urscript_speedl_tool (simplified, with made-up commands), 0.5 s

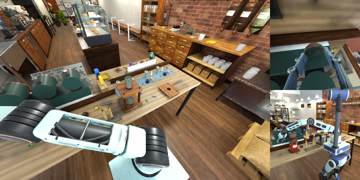R -745 546 275, -48 74 47, -70 0 -71, 58. Base. Head -32 45. Camera 723, 0 71 71, 100 0 0

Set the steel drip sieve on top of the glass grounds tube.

speedl(in_tool([-0.138, -0.050, -0.178, -0.03, 0.00, -0.03]), a=5)
rq_move(165)
set_base([0.000, 0.000, 0.000])
set_head([0.00, 0.00])
